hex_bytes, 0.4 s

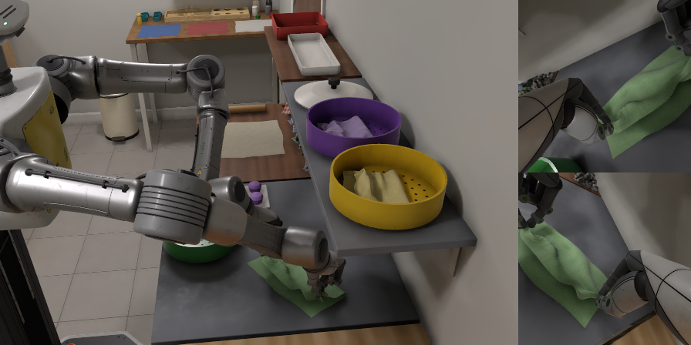R 121 871 848, -3 100 -5, 61 6 79, 0, tips 17 43 133, 18 59 134, 7 48 68, -11 47 60. L -7 874 999, -6 100 -3, -83 -6 -55, 0, tips 17 -43 133, 18 -58 134, 7 -49 67, -11 -46 60. Base. Camera 919, -1 54 84, 100 3 0

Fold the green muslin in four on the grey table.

80E7E88BE7E480A79CFFF8008008008008008008008008008008008008298098BB81B8087FFFFD800800800800800800800800800800800800800800800
